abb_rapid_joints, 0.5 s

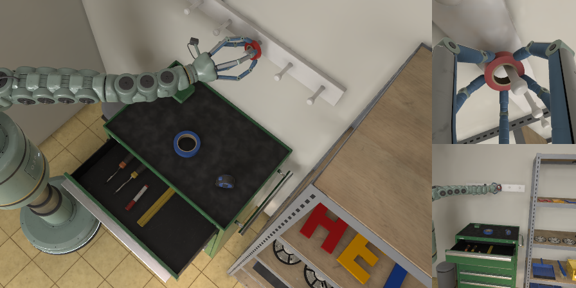R joints -36 25 21 3 87 9 -16, 935 175 1465, 93 36 3, 35 -92 15, 53, tips 0 -32 191, 31 -10 191, 19 26 190, -21 28 192, -32 -10 191. Torso joints 337. Camera 697 -581 2495, 9 39 -92, 99 -8 7
MoveAbsJ [-36.0,25.0,21.2,3.2,87.3,8.8,-15.7], vmax, fine, tool0;
g_MoveTo 53.3;
Set_thumb [0.0,-31.6,191.3];
Set_index [30.5,-9.9,191.2];
Set_middle [18.8,25.9,190.4];
Set_ring [-20.5,28.3,191.6];
Set_little [-32.1,-10.4,190.9];
Set_torso [336.9];

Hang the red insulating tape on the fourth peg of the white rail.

MoveAbsJ [-35.9,25.1,21.2,3.1,87.3,8.9,-15.6], vmax, fine, tool0;
g_MoveTo 56.2;
Set_thumb [0.0,-32.8,191.3];
Set_index [31.7,-10.0,191.3];
Set_middle [19.9,27.0,190.6];
Set_ring [-21.9,29.8,191.9];
Set_little [-33.2,-10.5,191.0];
